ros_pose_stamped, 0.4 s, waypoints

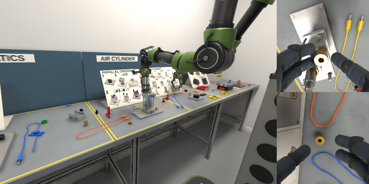R 638 -306 87, 0 0 -100, -97 -26 0, 34, tips 0 -26 145, 12 25 146, -12 25 146. L 485 215 171, 0 0 -100, 93 -38 0, 22, tips 0 21 146, 12 -19 147, -12 -18 146. Base. Camera -152 687 388, 79 -54 -29, -55 -83 3
right_pose: {position: {x: 0.6376, y: -0.3056, z: 0.0868}, orientation: {x: 0.793, y: -0.609, z: 0.000, w: 0.001}}
right_gripper: {position: 0.0341}
right_thumb: {thumb_x: 0.0000, thumb_y: -0.0261, thumb_z: 0.1450}
right_index: {index_x: 0.0115, index_y: 0.0252, index_z: 0.1463}
right_middle: {middle_x: -0.0115, middle_y: 0.0250, middle_z: 0.1464}
left_pose: {position: {x: 0.4850, y: 0.2145, z: 0.1711}, orientation: {x: -0.831, y: -0.557, z: -0.002, w: 0.001}}
left_gripper: {position: 0.0219}
left_thumb: {thumb_x: 0.0000, thumb_y: 0.0205, thumb_z: 0.1457}
left_index: {index_x: 0.0115, index_y: -0.0186, index_z: 0.1467}
left_middle: {middle_x: -0.0115, middle_y: -0.0184, middle_z: 0.1464}
base: {forward: 0.0000, left: 0.0000, turn_left: 0.000}

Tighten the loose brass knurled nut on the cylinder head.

right_pose: {position: {x: 0.6370, y: -0.3060, z: 0.0870}, orientation: {x: 0.793, y: -0.609, z: 0.000, w: 0.001}}
right_thumb: {thumb_x: 0.0000, thumb_y: -0.0264, thumb_z: 0.1451}
right_index: {index_x: 0.0115, index_y: 0.0256, index_z: 0.1464}
right_middle: {middle_x: -0.0115, middle_y: 0.0254, middle_z: 0.1465}
left_pose: {position: {x: 0.4838, y: 0.2136, z: 0.1706}, orientation: {x: -0.835, y: -0.550, z: -0.001, w: 0.000}}
left_gripper: {position: 0.0010}
left_thumb: {thumb_x: 0.0000, thumb_y: 0.0153, thumb_z: 0.1458}
left_index: {index_x: 0.0115, index_y: -0.0143, index_z: 0.1467}
left_middle: {middle_x: -0.0115, middle_y: -0.0137, middle_z: 0.1467}
base: {forward: 0.0001, left: 0.0001, turn_left: 0.000}
